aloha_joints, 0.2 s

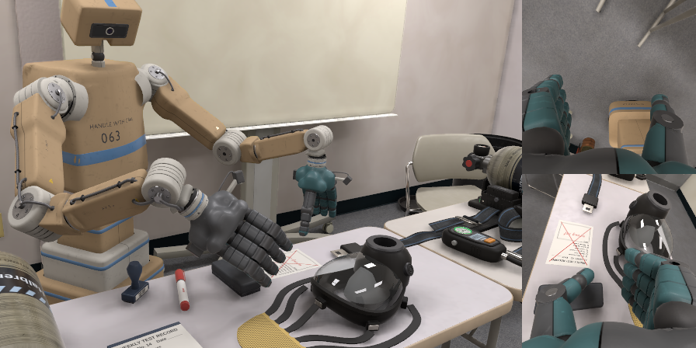R joints 37 44 83 69 -72 39, 727 -329 822, 59 46 -66, 76 -58 27, 55, tips 0 -42 180, 43 38 184, 14 38 184, -14 38 184, -43 38 184. L joints 56 16 61 17 -109 99, 677 241 693, 0 0 -100, 0 -100 0, 156, tips 0 97 180, 43 -93 183, 14 -93 183, -14 -93 183, -43 -93 183. Torso joints 334. Camera 1067 -1212 1295, -35 89 -29, 93 38 4
[0.970, 0.272, 1.064, 0.295, -1.904, 1.725, 1.00, 0.000, 0.097, 0.180, 0.043, -0.093, 0.183, 0.014, -0.093, 0.183, -0.014, -0.093, 0.183, -0.043, -0.093, 0.183, 0.654, 0.772, 1.448, 1.199, -1.264, 0.673, 0.35, 0.000, -0.042, 0.180, 0.043, 0.038, 0.184, 0.014, 0.038, 0.184, -0.014, 0.038, 0.184, -0.043, 0.038, 0.184, 0.334]

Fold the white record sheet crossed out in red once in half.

[0.970, 0.273, 1.063, 0.297, -1.905, 1.725, 1.00, 0.000, 0.097, 0.180, 0.043, -0.093, 0.183, 0.014, -0.093, 0.183, -0.014, -0.093, 0.183, -0.043, -0.093, 0.183, 0.808, 0.701, 1.303, 1.076, -1.492, 0.675, 0.35, 0.000, -0.042, 0.180, 0.043, 0.038, 0.183, 0.014, 0.038, 0.183, -0.014, 0.038, 0.183, -0.043, 0.038, 0.183, 0.334]
